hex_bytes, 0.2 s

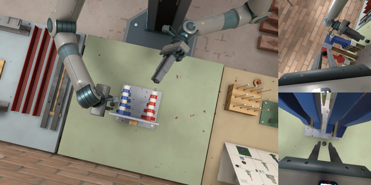R -139 1107 67, 20 98 -4, -21 0 -98, 35. L 64 920 157, -52 -19 -83, -49 87 11, 21. Base. Camera 1166, -1 99 11, 100 1 0

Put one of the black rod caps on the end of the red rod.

80480080F800800800BAF7F8802804800800800FFF800800800
